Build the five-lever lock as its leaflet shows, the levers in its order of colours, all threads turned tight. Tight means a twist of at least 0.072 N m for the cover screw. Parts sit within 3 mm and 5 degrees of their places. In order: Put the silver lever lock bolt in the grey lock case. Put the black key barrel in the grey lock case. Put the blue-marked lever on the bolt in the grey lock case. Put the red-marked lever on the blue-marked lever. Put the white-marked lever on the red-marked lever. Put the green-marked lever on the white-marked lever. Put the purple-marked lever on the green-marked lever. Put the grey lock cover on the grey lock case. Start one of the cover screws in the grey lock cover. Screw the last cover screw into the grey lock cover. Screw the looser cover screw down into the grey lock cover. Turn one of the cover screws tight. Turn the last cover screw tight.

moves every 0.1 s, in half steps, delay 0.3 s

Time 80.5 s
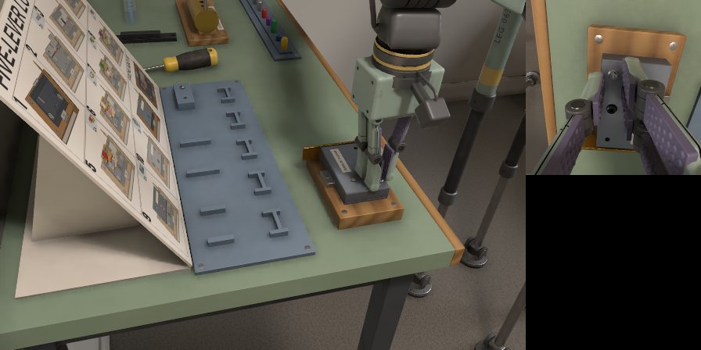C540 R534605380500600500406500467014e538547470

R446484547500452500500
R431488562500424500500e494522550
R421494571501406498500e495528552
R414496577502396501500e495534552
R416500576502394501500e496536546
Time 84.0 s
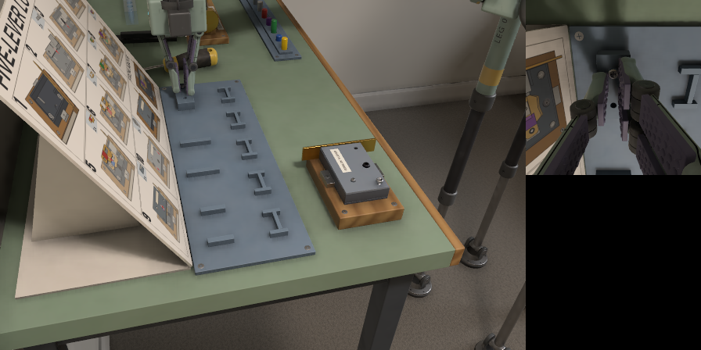C540 R464611442500600500597500524008e535569494

hold
R500490500
R503476499500498500500
R515460491500496500500
R530452480500490500500
R554458464500470500500e510468513
R573470450501444498500e515462517
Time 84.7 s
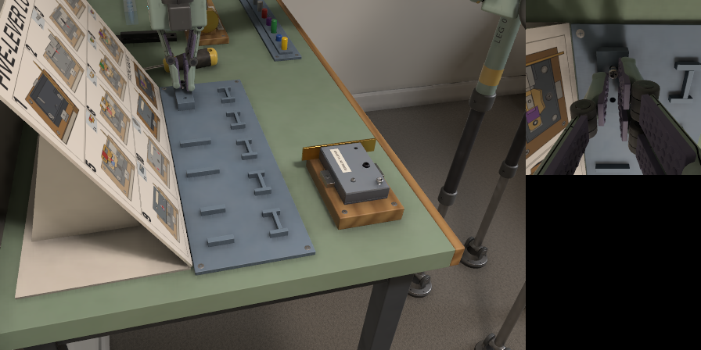C540 R465606441500600500597500525008e536567494

R581482445501422498500e511476515
R584488444501406498500e512478514
R587492443499398497500e510478508
R587492443499396497500e503488499
R587496443499398497500e496504494
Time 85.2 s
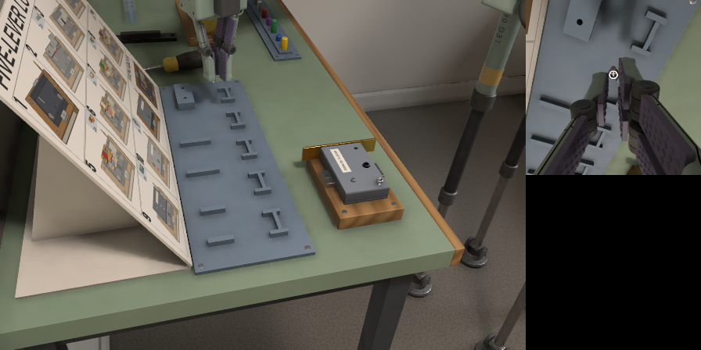C540 R483599429499600500569500572008e538559498

R587498441501396498500e493508486
R587500443501396498500e499486482
R585500442499398497500e500484480
R584502444499400497500e493500475
R585504442499398497500e486516466
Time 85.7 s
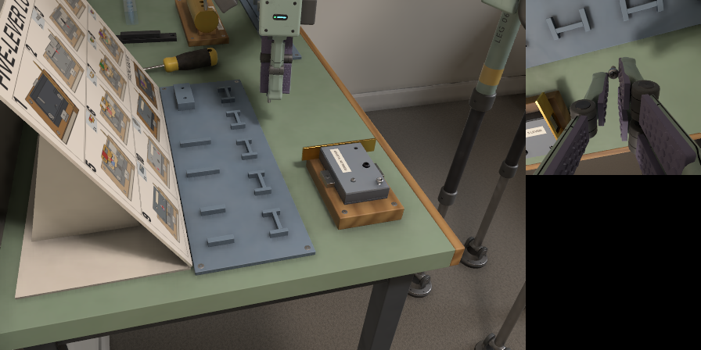C540 R507597414499600500481499598008e538557496

R578508448500400500500e485520463
R566510456500408500500e486522466
R545512471501430498500e490518476
R524512484501456498500
R511508494498478499500
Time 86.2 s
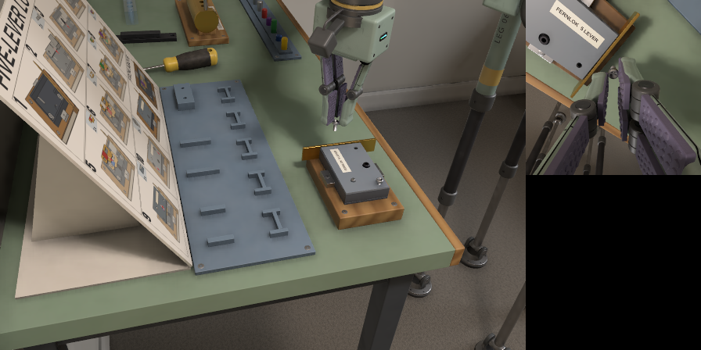C540 R527599400499600500411499546008e536559488

R503502497
hold
hold
R499506502
R499510502
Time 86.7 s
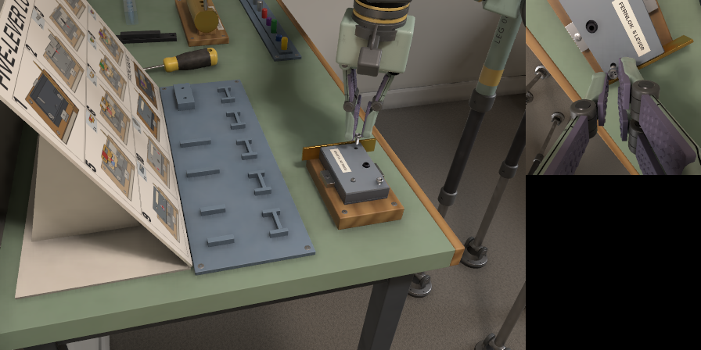C540 R531600398500600500404500527008e535561486

R499512502
R500510500
R500508500
R500506500
R500504500
R500504500
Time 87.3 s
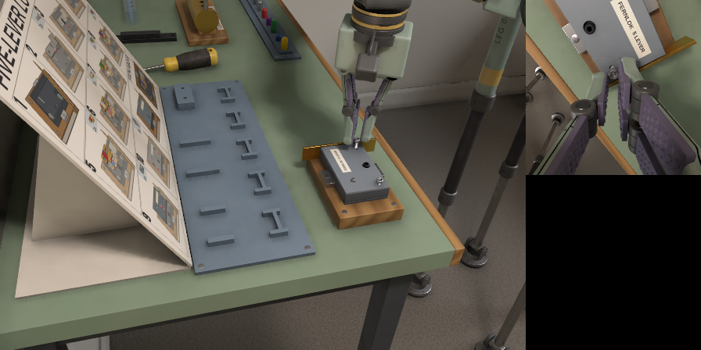C540 R531603398500600500404500527008e535563486

hold
hold
hold
R500502500
R500506500
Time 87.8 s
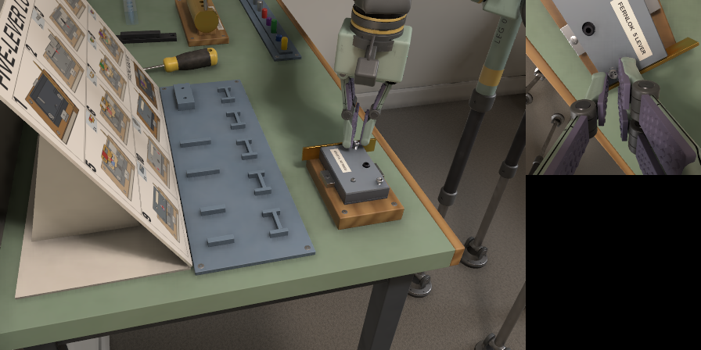C540 R531604398500600500404500527008e534563486

R500508500
R500506500
R500506500
R500506500501504498500
R502506501501526498500e502490501
R503506499502554501500
R505506498502586501500e504480500
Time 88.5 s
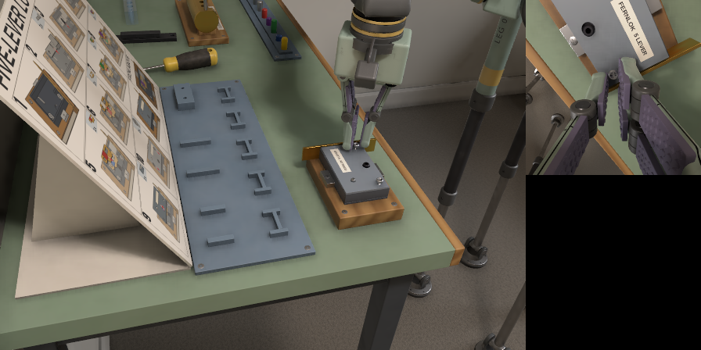C540 R531605398500600499404500527008e534564486

R506506496500610500500e508470501
R505506493500618500500
R503506493501622498500e509468499
R501504492501622498500e510464496
R499504491500620500500e510466496
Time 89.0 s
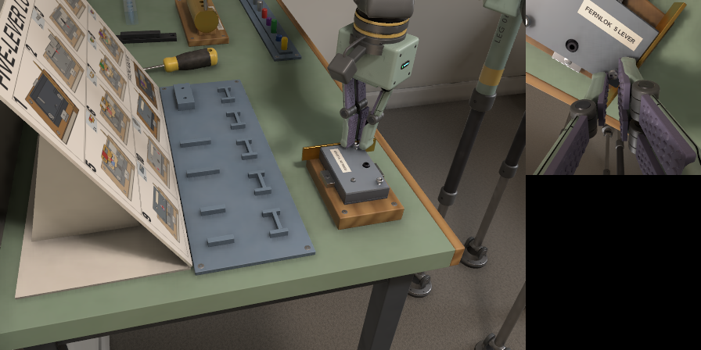C540 R532605397500600500443500582008e536558487

R499504493500620500500e507478494
R497504492500622500500e500494494
R494504493500622500500
R493504495500624500500e497506492
R493504497500622500500
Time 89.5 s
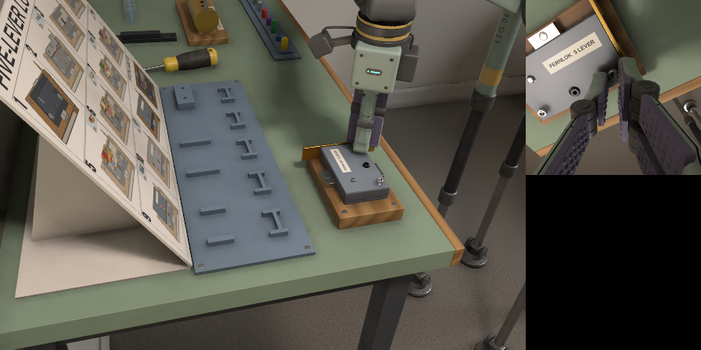C540 R532605395500600500546500589008e538551485

R492504499500620500500e499502497
R491504501500620500500e500500500
R491504501500620500500e501498503
R492504503500624500500e499504502
R493504506500624500500
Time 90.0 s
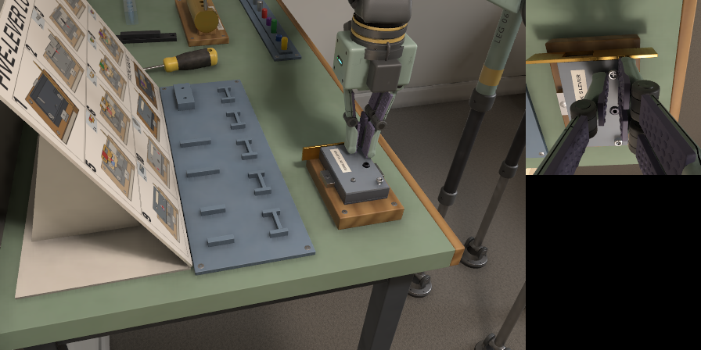C540 R530605394500600500600500498008e538551484

R493504506502622501500e498508506
R495504507502620501500
R497504507500620500500e500506506
R499504508499622502500e501502509
R501504509502622501500e501502509
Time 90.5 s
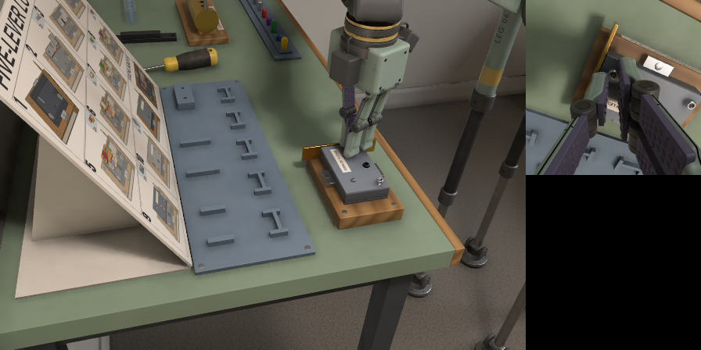C540 R528605396500600500543500410008e538551485

R503504508502622501500e501500507
R504504506500622500500
R504504506500618500500
R505504504500596500500
R504504502502568501500e511474500
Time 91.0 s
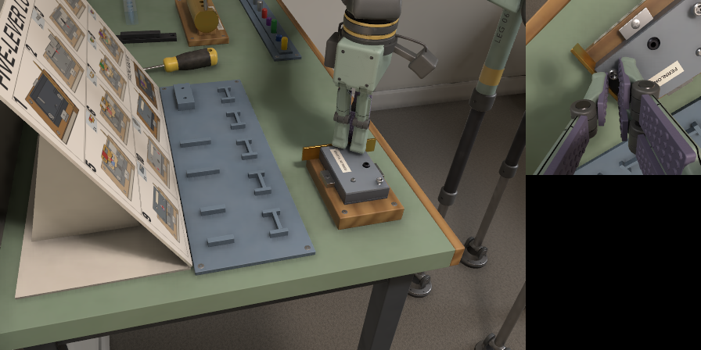C540 R529605397500600500439500421008e538550487

R502504501502536501500
hold
hold
hold
R500504500500500500510
